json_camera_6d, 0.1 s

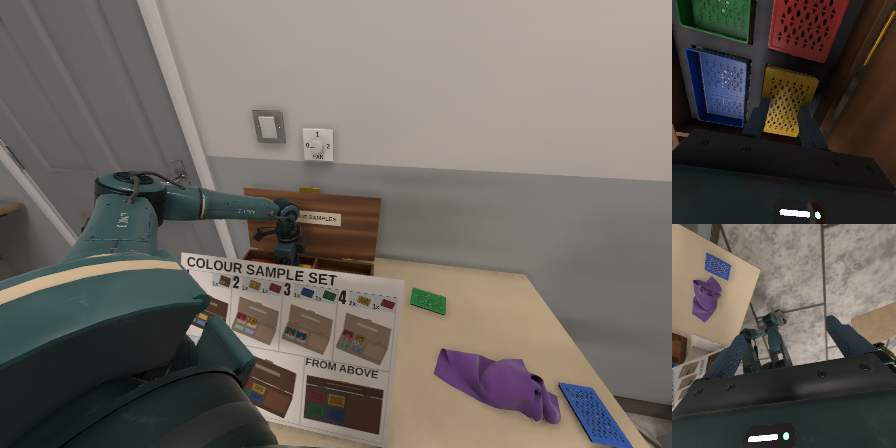R 502 174 -24, 0 84 55, 50 48 -72, 110. L -135 140 709, 0 83 55, 17 -54 82, 40. Base. Head 40 33. Camera 548, 0 -84 -55
{"right": {"position": [0.502, 0.174, -0.024], "rotation": [0.866, -0.270, 0.422, 0.501, 0.475, -0.723], "gripper": 0.110}, "left": {"position": [-0.135, 0.140, 0.709], "rotation": [-0.986, -0.091, 0.140, 0.166, -0.543, 0.823], "gripper": 0.040}, "base": [0.000, 0.000, 0.000], "head": [0.699, 0.577]}

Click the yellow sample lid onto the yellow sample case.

{"right": {"position": [0.502, 0.174, -0.023], "rotation": [0.866, -0.269, 0.423, 0.501, 0.473, -0.725], "gripper": 0.110}, "left": {"position": [-0.136, 0.135, 0.705], "rotation": [-0.986, -0.090, 0.140, 0.166, -0.544, 0.822], "gripper": 0.040}, "base": [0.000, 0.000, 0.000], "head": [0.696, 0.576]}
